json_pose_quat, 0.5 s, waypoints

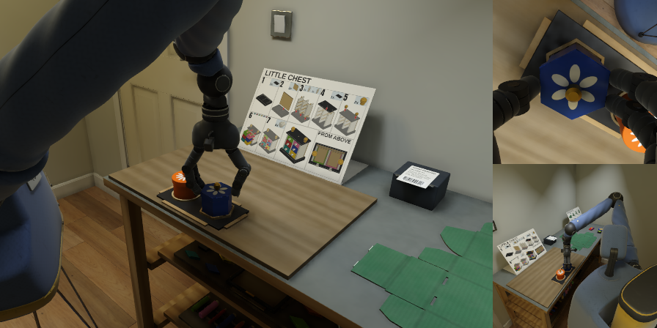R 544 -66 87, 0 1 -100, -85 53 0, 69, tips 0 -48 177, 15 44 178, -15 44 178. Base. Camera 300 -876 545, 33 84 -42, 93 -36 2
{"arm": {"position": [0.544, -0.066, 0.087], "rotation": [0.004, -0.483, 0.876, 0.004], "gripper": 0.069, "thumb": [0.000, -0.048, 0.177], "index": [0.015, 0.044, 0.178], "middle": [-0.015, 0.044, 0.178]}, "base": [0.000, 0.000, 0.000]}

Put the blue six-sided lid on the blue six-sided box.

{"arm": {"position": [0.546, -0.065, 0.085], "rotation": [0.005, -0.483, 0.876, 0.004], "gripper": 0.073, "thumb": [0.000, -0.050, 0.177], "index": [0.015, 0.047, 0.178], "middle": [-0.015, 0.047, 0.178]}}
